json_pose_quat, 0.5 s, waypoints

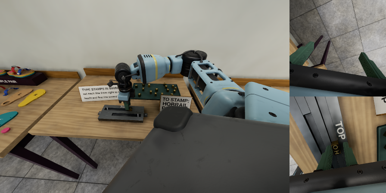R 477 -312 50, 1 1 -100, 53 -85 0, 27. L 419 285 313, 0 0 -100, 0 100 0, 110. Base. Head -52 41. Camera 165 -66 461, 46 -59 -66, -79 -61 0
{"right": {"position": [0.477, -0.312, 0.050], "rotation": [0.003, -0.961, -0.276, -0.005], "gripper": 0.027}, "left": {"position": [0.419, 0.285, 0.313], "rotation": [0.002, 0.001, -1.000, -0.001], "gripper": 0.110}, "base": [0.000, 0.000, 0.000], "head": [-0.913, 0.722]}

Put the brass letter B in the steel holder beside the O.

{"right": {"position": [0.498, -0.427, 0.070], "rotation": [-0.001, -0.999, 0.048, -0.002]}, "head": [-0.911, 0.721]}
